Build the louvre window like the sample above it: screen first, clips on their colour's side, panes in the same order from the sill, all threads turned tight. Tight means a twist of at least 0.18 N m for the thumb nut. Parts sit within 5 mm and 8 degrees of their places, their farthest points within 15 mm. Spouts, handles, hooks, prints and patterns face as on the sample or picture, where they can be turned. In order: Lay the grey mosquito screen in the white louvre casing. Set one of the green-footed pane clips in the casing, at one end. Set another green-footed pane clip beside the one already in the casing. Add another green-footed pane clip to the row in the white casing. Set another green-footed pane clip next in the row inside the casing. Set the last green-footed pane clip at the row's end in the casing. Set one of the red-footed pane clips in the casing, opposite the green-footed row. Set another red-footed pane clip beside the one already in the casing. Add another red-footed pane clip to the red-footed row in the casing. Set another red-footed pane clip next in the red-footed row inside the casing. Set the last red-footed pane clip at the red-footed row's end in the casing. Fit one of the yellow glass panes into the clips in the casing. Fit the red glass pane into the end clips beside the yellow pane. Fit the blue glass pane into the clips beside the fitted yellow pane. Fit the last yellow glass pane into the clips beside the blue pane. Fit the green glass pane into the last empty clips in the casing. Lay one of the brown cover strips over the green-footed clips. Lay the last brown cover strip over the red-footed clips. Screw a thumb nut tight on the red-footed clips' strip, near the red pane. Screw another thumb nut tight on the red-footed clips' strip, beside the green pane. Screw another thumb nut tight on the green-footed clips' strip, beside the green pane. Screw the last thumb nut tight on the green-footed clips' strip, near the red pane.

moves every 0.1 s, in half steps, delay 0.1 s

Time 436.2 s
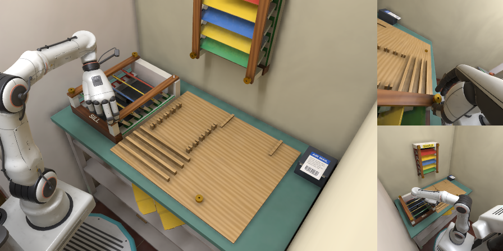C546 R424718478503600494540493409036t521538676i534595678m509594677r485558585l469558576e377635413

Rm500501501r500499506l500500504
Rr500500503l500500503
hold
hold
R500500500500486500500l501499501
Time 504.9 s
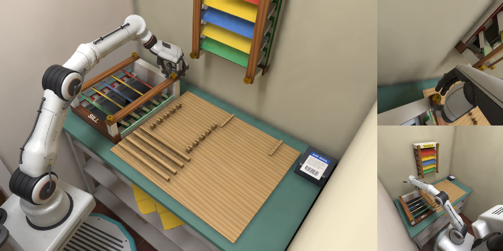C546 R485718551507600501600493507038t521537677i534596678m509595678r486557593l469555585e400656450

R500498497500468500500
R500498497503466500500
R500498497503466500500
R501496496503466500500
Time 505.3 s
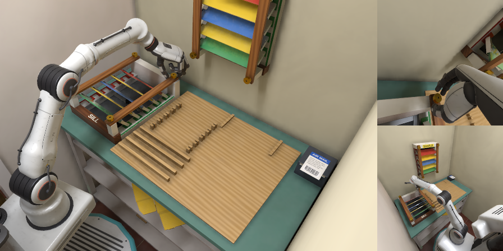C546 R485719550507600502595493531038t521537677i534596678m509595678r486557593l469555585e399651443

R500498497502468501500
R500498497502466501500
R500498497500466500500
R500498497502468501500
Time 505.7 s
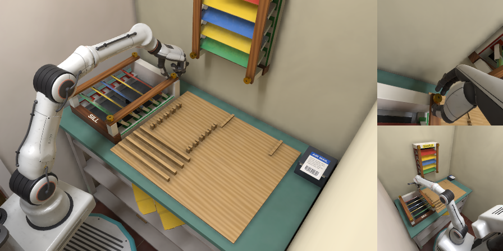C546 R485718550506600504584493555038t521537677i534596678m509595678r486557593l469555585e400649439

R500496497502468501500
R501496496503466500500
R501498496503466500500
R500498497502468501500
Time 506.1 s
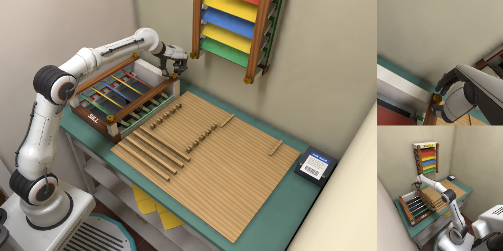C546 R484718550505600505569493572038t521537677i534596678m509595678r486557593l469555585e401648437

R500498497502468501500
R500498497502468501500
R501498498502480501500
hold
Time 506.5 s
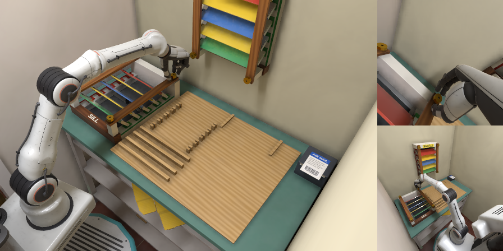C546 R485718550504600506549493587038t521537677i534596678m509595678r486557593l469555585e404649436

hold
hold
Rt500502500
Rt501509498i499496499m500496499r500500499l501500498
R501498498t500502500i500498500m500498500r500500501l501500500
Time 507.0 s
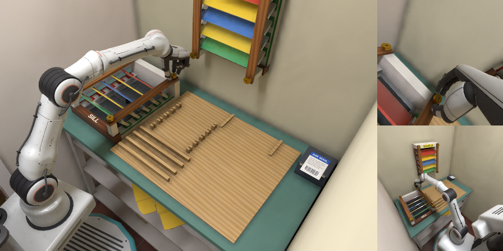C546 R485718550503600507547492588037t521538677i534596678m509595678r486557593l469555585e405649436

Rt500506498i500497499m500497499r500500499l501500499
Rt501515496i499493498m500493497r500501497l500501497
Rt500501500i500499500m500499500r500500501l500501500
R498498499t501506499i500498500m500498500r500500499l500500499
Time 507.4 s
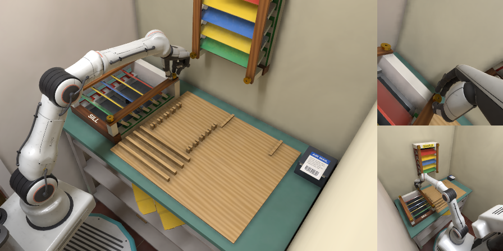C546 R485718550503600507547493588025t522545675i533591677m509591676r486557592l470556583e405649436

Rt502515496i499494499m500495499r500501496l500501497
Rt503526491i498489496m499489495r500500496l501501496
Ri499490497m500491496r500500496l501501496
R500498500500510500500t503526491i499489497m500489496r500501496l501501497
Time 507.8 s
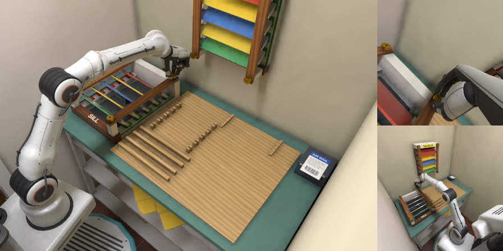C546 R485718550503600507547493588020t522547675i533588677m509588676r486558589l470557580e405649436

R500496500500524500500m500490497r500501496l500501497
R499496502500534500500r500501496l500501497
R499498502501540498500m499489496r500501496l500501497
R500498500500540497500r500501496l500501497
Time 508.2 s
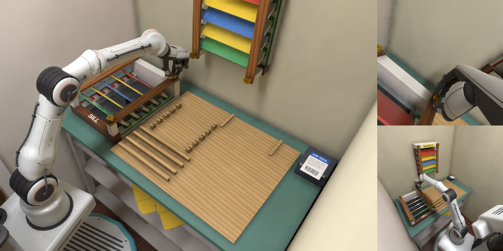C546 R485718550503600506563493577020t519547675i533587677m509588676r486558584l469558576e402648436

R500498500498540499500
R501498498498540499500t507526491r499502498l500501498
R501498498498538499500
R501498498498540499500
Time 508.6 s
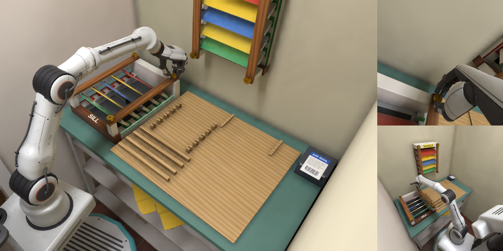C546 R484718551505600505583493556019t518547675i533586676m509589677r486560580l469560573e399649439

R503498497498540499500t509526491r500501499
R503498497498540499500
R503498497498538499500t511526491m499486494
R501498498498538499500
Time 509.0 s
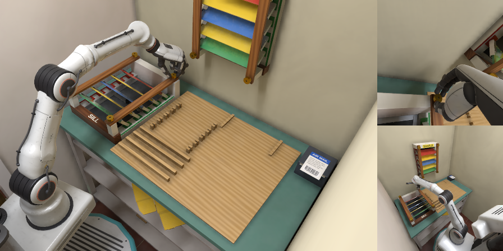C546 R484718551506600503595493530018t518548675i534585676m509589677r486561579l469560572e399652445

R503498497498540499500
R503498497498532499500
hold
R502498494499506502500t512525492
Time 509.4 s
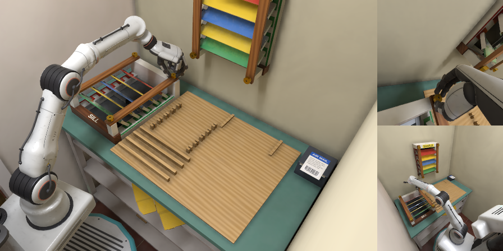C546 R484718551508600502600492506017t518548675i534585676m508588677r486561579l469560572e400656451

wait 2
Rt506512497i499496499m500493498
Rt499500500i500499500m500499500
Rt500499500i500501500m500501500
Rt500499500i500502500m500502500
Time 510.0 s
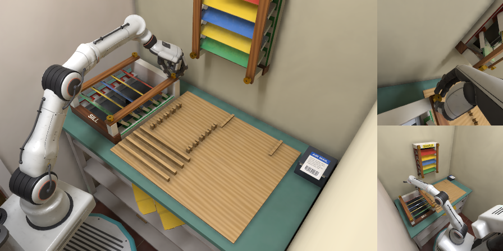C546 R484718551507600502600493505018t518548675i535585676m509588677r486561579l469560572e400657451

Rt501499499i500503500m500503500
Rt501498499i500503500m500503500
Rt502493500i499507501m500504500r500498505l501498504
Rt503492501i499508501l500499505
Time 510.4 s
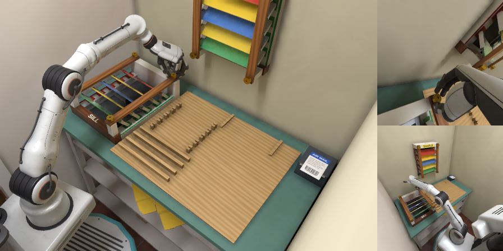C546 R485718550507600501600493505025t518544675i535589677m509592677r486561579l469560572e400657451

Ri499506501m500503501r500498510l500498505
Rt502498501i500501501r500498507l501497505
Rr500500505l501497505
Ri500499500r500500503l500500504
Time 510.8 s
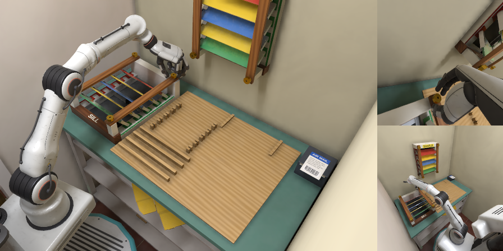C546 R485718550507600501600493505037t521537676i534596678m509595678r486558590l469556579e400657451

Rr500500503l501500502
Rl501500503
Rr500499502
R500498500500492500500
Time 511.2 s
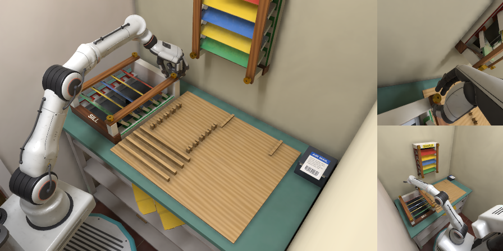C546 R485718550507600501600493505037t521538676i534595678m509595678r486557593l470556584e400657451

R498498499500478500500
R500498497500470500500
R501498496501466498500
R500498497503466500500
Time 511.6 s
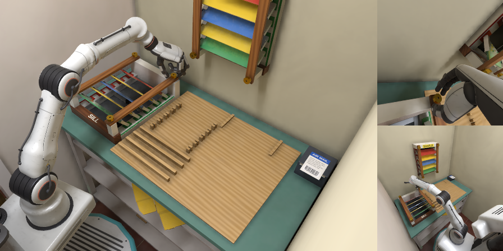C546 R485718551507600502597493522037t521538676i534595678m509595678r486557594l470556584e400654448

R498496496502468501500
R500498497500468500500
R500498497502466501500
R498498496502466501500
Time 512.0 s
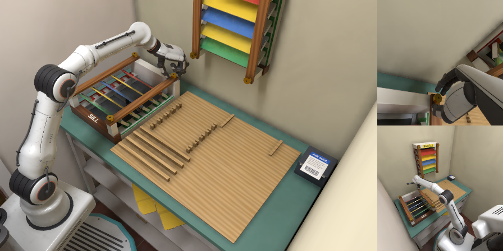C546 R484719551506600503587493549037t521538676i534595678m509595678r486557594l470556584e399650441

R501496496503466500500
R500498497503466500500
R500496497502468501500
R500498497502468501500
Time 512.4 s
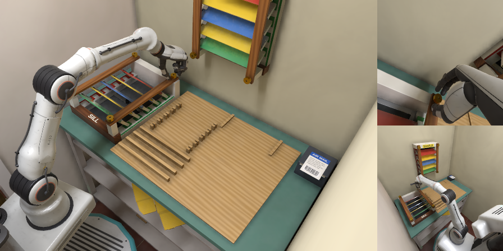C546 R484718551506600505574493567037t521538676i534595678m509595678r486557594l470556584e400648438

R500500497502466501500
R500498497502466501500
R500498497502468501500
R501498498502476501500
